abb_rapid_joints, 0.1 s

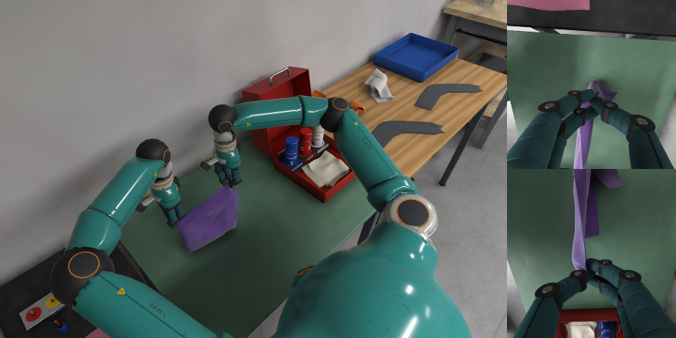R joints 118 52 -76 87 -76 95 -118, 529 -100 194, 0 0 -100, 100 0 0, 0, tips 0 -4 145, 12 0 147, -12 0 147. L joints 128 53 -91 86 -67 87 58, 530 100 200, -1 0 -100, 100 0 -1, 0, tips 0 9 144, 12 -3 147, -12 4 144. Torso joints 426. Base. Camera -43 319 948, 53 -48 -70, -69 -73 -2
T_ROB_R: MoveAbsJ [117.8,51.9,-76.1,86.9,-76.1,94.6,-118.4], vmax, fine, tool0;
T_ROB_R: g_MoveTo 0.0;
T_ROB_R: Set_thumb [0.0,-3.6,144.9];
T_ROB_R: Set_index [11.5,0.0,146.5];
T_ROB_R: Set_middle [-11.5,0.2,146.6];
T_ROB_L: MoveAbsJ [127.9,52.6,-91.1,86.1,-67.1,86.9,58.4], vmax, fine, tool0;
T_ROB_L: g_MoveTo 0.0;
T_ROB_L: Set_thumb [0.0,9.1,144.1];
T_ROB_L: Set_index [11.5,-3.3,146.6];
T_ROB_L: Set_middle [-11.5,3.8,144.1];
Set_torso [426.1];
Set_base [0.0,0.0,0.0];

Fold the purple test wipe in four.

T_ROB_R: MoveAbsJ [114.4,54.7,-76.4,97.4,-77.5,90.9,-111.9], vmax, fine, tool0;
T_ROB_R: Set_thumb [0.0,10.7,137.3];
T_ROB_R: Set_index [11.5,-11.7,140.3];
T_ROB_R: Set_middle [-11.5,-11.5,140.7];
T_ROB_L: MoveAbsJ [125.8,55.6,-91.9,96.9,-69.4,82.1,64.9], vmax, fine, tool0;
T_ROB_L: Set_thumb [0.0,-2.6,138.3];
T_ROB_L: Set_index [11.5,8.1,141.2];
T_ROB_L: Set_middle [-11.5,9.4,140.8];
